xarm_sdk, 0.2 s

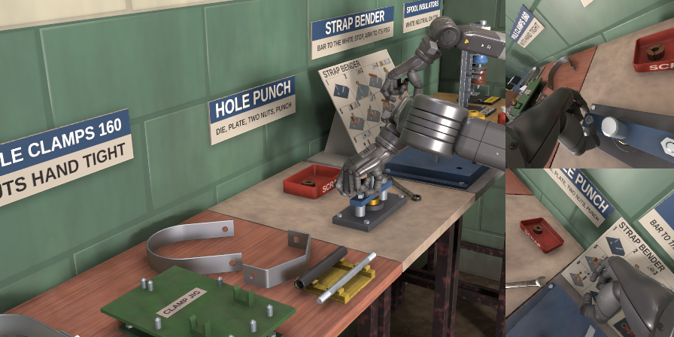R 529 -390 193, 0 0 -100, 100 0 0, 13, tips 17 27 106, 17 67 108, 6 44 74, -9 40 66, -21 39 59. L 552 10 58, 1 0 -100, -89 -47 -1, 12, tips 17 -27 106, 18 -66 107, 6 -43 74, -10 -40 66, -21 -39 59. Base. Camera 247 1334 606, 37 -87 -33, -92 -38 -4
right.set_servo_cartesian([529.5, -390.1, 193.4, 180.0, -0.2, 89.9])
right.set_gripper_position(114)
right.move_thumb(17.0, 27.4, 106.5)
right.move_index(17.2, 66.9, 108.2)
right.move_middle(6.3, 43.6, 73.8)
right.move_ring(-9.4, 39.7, 65.5)
right.move_little(-20.8, 39.4, 59.3)
left.set_servo_cartesian([551.6, 9.7, 58.3, -179.7, -0.3, -62.3])
left.set_gripper_position(110)
left.move_thumb(17.3, -27.5, 106.0)
left.move_index(17.9, -66.5, 107.3)
left.move_middle(6.4, -43.4, 74.1)
left.move_ring(-9.5, -40.2, 65.6)
left.move_little(-21.1, -39.0, 59.1)
base.move(0.0, 0.0, 0.0)

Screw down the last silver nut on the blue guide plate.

right.set_servo_cartesian([529.7, -389.9, 193.1, 180.0, -0.2, 89.9])
right.set_gripper_position(110)
right.move_thumb(16.9, 27.5, 106.5)
right.move_index(16.9, 66.8, 108.2)
right.move_middle(6.3, 43.6, 73.2)
right.move_ring(-9.4, 39.7, 64.8)
right.move_little(-20.6, 39.4, 59.4)
left.set_servo_cartesian([549.6, 9.4, 57.0, -179.9, 0.2, -38.5])
left.set_gripper_position(63)
left.move_thumb(17.3, -31.5, 106.0)
left.move_index(17.9, -62.5, 107.3)
left.move_middle(6.4, -43.5, 73.8)
left.move_ring(-9.6, -40.0, 65.3)
left.move_little(-20.8, -39.0, 59.3)
base.move(-0.1, 0.0, 0.0)
